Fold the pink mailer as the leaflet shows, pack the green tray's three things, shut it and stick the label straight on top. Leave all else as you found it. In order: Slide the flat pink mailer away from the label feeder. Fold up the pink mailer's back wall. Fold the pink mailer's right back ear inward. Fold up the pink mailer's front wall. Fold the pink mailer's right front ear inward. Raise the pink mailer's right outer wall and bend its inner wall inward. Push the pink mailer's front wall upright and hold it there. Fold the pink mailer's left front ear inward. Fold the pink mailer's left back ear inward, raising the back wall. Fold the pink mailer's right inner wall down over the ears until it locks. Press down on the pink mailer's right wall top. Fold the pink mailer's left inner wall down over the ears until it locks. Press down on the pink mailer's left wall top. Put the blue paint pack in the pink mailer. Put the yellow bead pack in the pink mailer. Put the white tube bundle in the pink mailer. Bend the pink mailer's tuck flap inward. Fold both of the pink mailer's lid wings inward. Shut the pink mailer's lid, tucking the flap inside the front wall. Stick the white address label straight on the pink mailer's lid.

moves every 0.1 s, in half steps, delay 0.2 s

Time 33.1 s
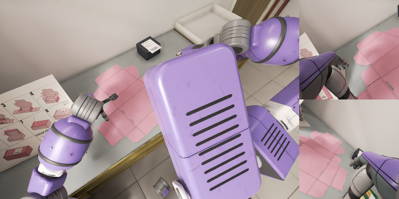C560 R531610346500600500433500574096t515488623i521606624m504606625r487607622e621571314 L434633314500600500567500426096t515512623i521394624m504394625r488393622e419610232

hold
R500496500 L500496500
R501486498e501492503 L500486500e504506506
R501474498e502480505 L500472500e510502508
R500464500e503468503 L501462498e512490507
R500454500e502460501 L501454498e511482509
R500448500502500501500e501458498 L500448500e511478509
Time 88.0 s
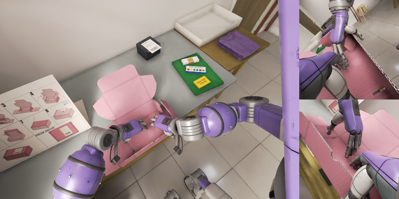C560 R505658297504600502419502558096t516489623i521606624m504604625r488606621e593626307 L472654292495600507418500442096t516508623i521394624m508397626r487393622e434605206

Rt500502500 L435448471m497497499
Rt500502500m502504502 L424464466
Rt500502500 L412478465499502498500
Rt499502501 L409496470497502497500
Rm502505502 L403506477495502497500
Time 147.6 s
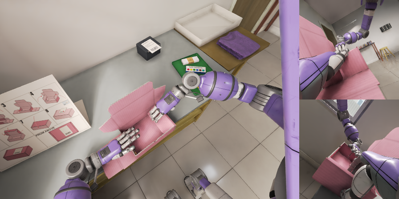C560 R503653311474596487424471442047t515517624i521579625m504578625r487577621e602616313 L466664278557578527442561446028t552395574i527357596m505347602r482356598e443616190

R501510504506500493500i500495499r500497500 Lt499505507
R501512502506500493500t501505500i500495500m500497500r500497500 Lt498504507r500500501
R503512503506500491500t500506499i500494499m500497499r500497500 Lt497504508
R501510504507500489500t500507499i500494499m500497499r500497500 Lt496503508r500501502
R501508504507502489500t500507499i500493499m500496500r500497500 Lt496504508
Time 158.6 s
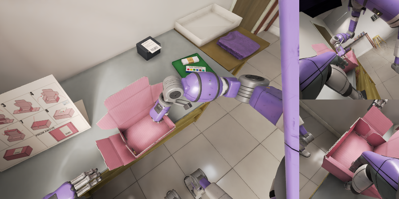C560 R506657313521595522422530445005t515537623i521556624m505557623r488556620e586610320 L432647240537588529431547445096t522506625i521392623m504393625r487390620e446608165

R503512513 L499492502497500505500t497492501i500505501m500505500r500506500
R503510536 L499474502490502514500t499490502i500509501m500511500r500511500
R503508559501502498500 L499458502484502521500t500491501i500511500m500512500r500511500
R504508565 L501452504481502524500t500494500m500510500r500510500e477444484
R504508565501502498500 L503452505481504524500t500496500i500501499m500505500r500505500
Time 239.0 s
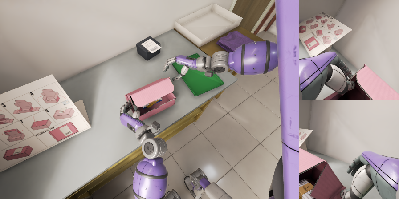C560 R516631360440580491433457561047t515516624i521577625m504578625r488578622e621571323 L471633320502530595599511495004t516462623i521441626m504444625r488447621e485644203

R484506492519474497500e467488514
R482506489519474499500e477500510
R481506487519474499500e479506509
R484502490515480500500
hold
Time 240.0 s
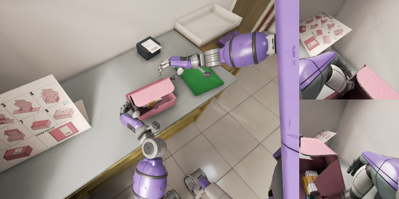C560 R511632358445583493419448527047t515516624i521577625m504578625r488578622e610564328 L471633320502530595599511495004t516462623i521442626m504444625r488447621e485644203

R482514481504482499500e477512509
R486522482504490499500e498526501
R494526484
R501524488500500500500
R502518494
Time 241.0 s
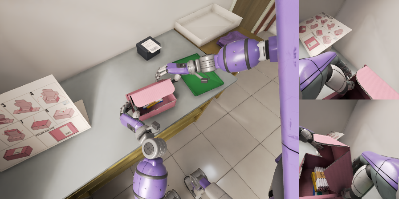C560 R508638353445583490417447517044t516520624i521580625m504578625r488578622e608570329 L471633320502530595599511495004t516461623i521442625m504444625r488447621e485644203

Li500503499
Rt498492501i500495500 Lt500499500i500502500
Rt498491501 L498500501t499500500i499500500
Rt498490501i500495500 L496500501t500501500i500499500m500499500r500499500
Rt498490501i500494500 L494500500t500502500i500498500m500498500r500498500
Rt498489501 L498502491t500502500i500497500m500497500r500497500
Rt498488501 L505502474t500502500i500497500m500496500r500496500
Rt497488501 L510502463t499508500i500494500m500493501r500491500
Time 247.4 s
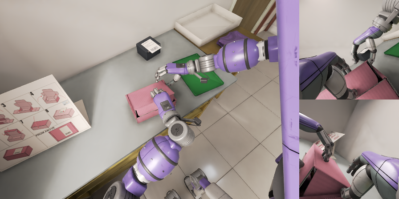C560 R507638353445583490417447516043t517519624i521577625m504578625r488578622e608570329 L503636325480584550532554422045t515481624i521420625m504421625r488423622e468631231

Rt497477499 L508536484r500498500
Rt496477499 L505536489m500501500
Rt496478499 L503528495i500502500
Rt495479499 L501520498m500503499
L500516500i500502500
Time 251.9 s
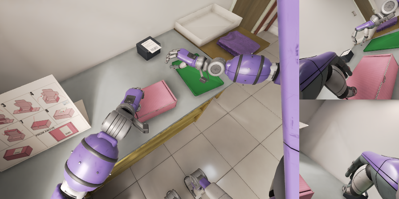C560 R517630377436569533443428541021t515529624i521564625m504565625r488566622e623594316 L479630321505595531479532408031t515476624i521430625m504429625r488429622e435601218

R474510570517532506500 L464498503488532507500
R469512573517532506500 L468500504487534509500e496470524
R473510557513524505500 L468500502489534510500e499476527
R484504529508512502500 L468498502489534510500
L473498501489532512500
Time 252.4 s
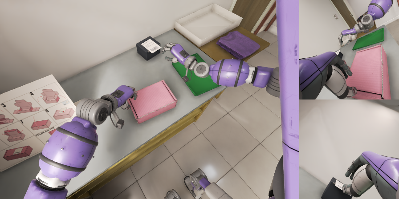C560 R512631396445558560462419544021t515529624i521565625m504565625r488566622e609601320 L469630321506598518450519415031t515476625i521430625m504430625r488429622e432591223

L475500502491532512500
L475500502493532513500
R500500500 L475502500493534513500
L484500500495526511500
L494500500497512505500
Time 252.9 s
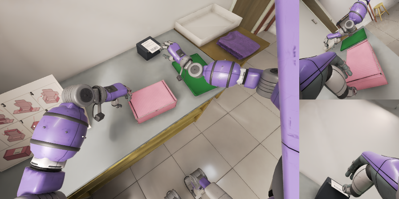C560 R510632399448556564465417543021t515529624i521565625m504565625r488566622e604603321 L461630321500600508426505433031t515476625i521430625m504430625r488429622e433587231

hold
hold
hold
B503498500
B512492500
B520487500
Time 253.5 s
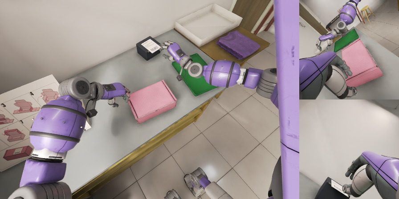C560 R510632399448556564465417543021t515529624i521565625m504565625r488566622e605603321 L459630321496600505418500443031t515476625i521430625m504430625r488429622e435586235

B521486500
B513492500
hold
hold
hold
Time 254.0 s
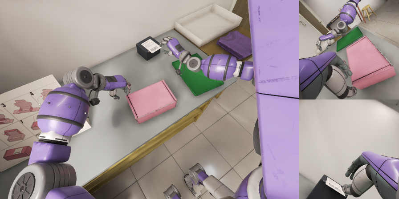C560 R510633410448556564465417544021t515529624i521565625m504565625r488566622e604603331 L459631332496600505418500443031t515476625i521430625m504430625r488429622e435586244

hold
hold
hold
hold
hold
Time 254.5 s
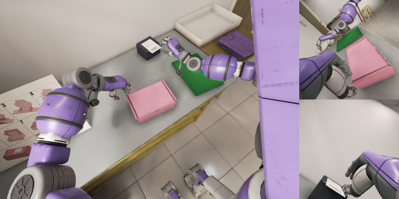C560 R510632409448556564465417543021t515529624i521565625m504565625r488566622e604603330 L459630331496600505418500443031t515476625i521430625m504430625r488429622e435586244

hold
R491522512t500501500i500499500r500499500
R480544522t500506499i500496499m500498499
R475552526t500502500i500499500m500499500
R476540527i500498500m500498500r500497500
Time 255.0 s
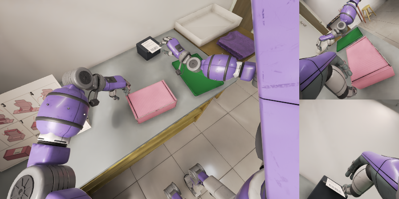C560 R509633410448556565465417543021t515529624i521565625m504565625r488565622e603604330 L459630330496600505418500443031t515476625i521430625m504430625r488429622e435586244

R476526527t500502501i500497501m500496501r500494500
R476514527i500496500
R478506529t500499500i500499500m500499500
R478504527t500506498i500496499m500498499
R485500519t500502500i500499500m500498500
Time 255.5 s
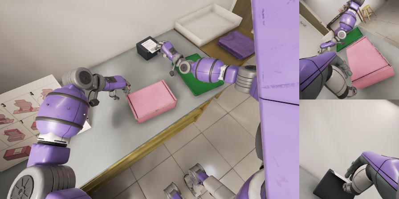C560 R503643417448556564465417543012t515533625i521560626m504561626r488560622e588608331 L459630330496600505418500443031t515476625i521430625m504430625r488429622e435586244

Rt500506499i500497499m500498500
Rt501511497i499494498m500497499
Rt500498500i500501500m500499500
hold
Rt499493502i500503501
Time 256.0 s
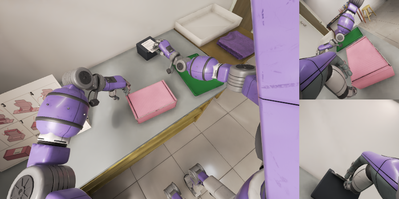C560 R500643421448556564465417543002t516540623i521556624m504558625r488559622e581607331 L459630330496600505418500443031t515476625i521430625m504430625r488429622e435586244

Rm500495500r500495500
hold
Rm500495500r500494500
Rt501505499i500498500m500499500
Rt501514496i500493498m500498498
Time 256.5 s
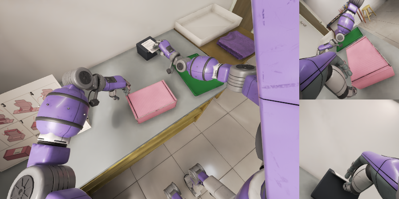C560 R500643421448556564465417543008t515534625i521559625m504554625r488555622e581607331 L459630330496600505418500443031t515476625i521430625m504430625r488429622e435586244

Rt502521493i500489496m500496497
Rt502519493i499490496m500493496r501496498
Rm501490496r501494497
Ri499492497
hold
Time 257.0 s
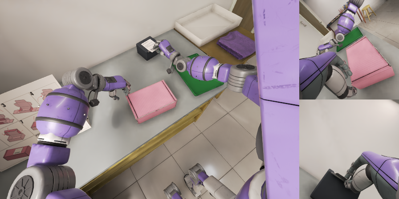C560 R500643421448556565465417543000t515541623i521554624m504555625r488553622e581607331 L459630330496600505418500443031t515476625i521430625m504430625r488429622e435586244

hold
R500496500m500491495
R498484501
R498468501505500505500
R500456500512500511500
R505450497515500514500i500492496m500494497r500501500
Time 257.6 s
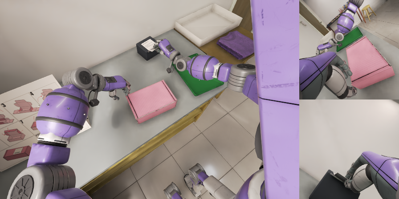C560 R499641421448556565464417543000t515541623i520553624m504552624r488551621e582607332 L459630331496600505418500443031t515476625i521430625m504430625r488429622e435586244

R508446492517500515500e524492504
R515444481517500513500
R523448469515500512500
R519470451508502508500
R510490438505506503500
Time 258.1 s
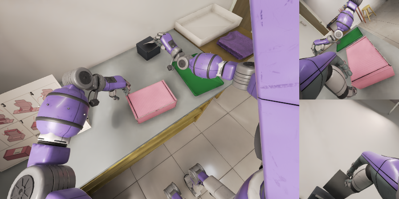C560 R501627419442540571474409531000t515542623i520553624m503551624r488549620e588606332 L459630330496600505418500443031t515476625i521430625m504430625r488429622e435586244

R504502429503508503500
R504502427503506503500t500513495i500491497
R503502424504506501500e529512483
R501502424504506501500
R498504421501506502500
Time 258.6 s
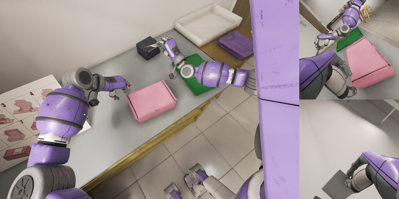C560 R504623403444534576480406527000t515542623i520554624m503551624r488549620e600611327 L459630330496600505418500443031t515476625i521430625m504430625r488429622e435586244

R496504418501508502500
R495502414503508503500
R496502412504506501500
R494502412504506501500e499524481
R491504407501506502500e491526479
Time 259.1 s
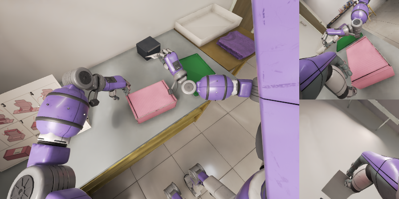C560 R504623381449531580484405526000t515542623i521553624m503551624r488549620e605616322 L459630330496600505418500443031t515476625i521430625m504430625r488429622e435586244

R490504404501506502500e486534474
R488504402504508501500e481538468
R487504398504508501500
R486502395504506501500
R484504393504506501500
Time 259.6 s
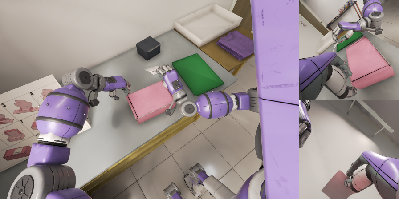C560 R502624356454529584486404525000t515542623i521553624m503551624r488549620e603624315 L459630330496600505418500443031t515476625i521430625m504430625r488429622e435586244

R483502397503506503500
R489502437501504502500t499514495i499490496e472524472
R495502478
hold
hold
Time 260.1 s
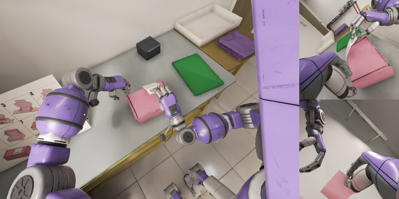C560 R499624330458526587489403523000t515542623i521553624m503551624r488549620e595634304 L459630330496600505418500443031t515476625i521430625m504430625r488429622e435586244

R498506501502498492500
R497512503505496487500
R497516503508494486500
R498518501508494486500
R498520499
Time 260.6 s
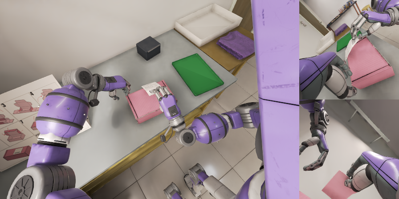C560 R498626330459526587484404521000t515542623i520553624m503551624r488549620e595634304 L459630330496600505418500443031t515476625i521430625m504430625r488429622e435586244

R500520500
R501524496
R504528493
R508532486
R509534482
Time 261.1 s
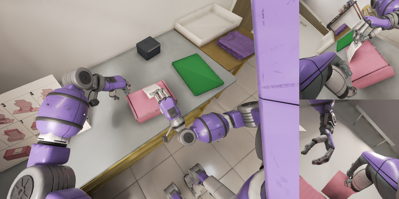C560 R498631330458526587478404517000t515542623i520553624m503551624r488549620e597633304 L459630330496600505418500442031t515476625i521430625m504430625r488429622e435586244

R505522487
Ri500489495m501493497
hold
hold
L535502515500504500500
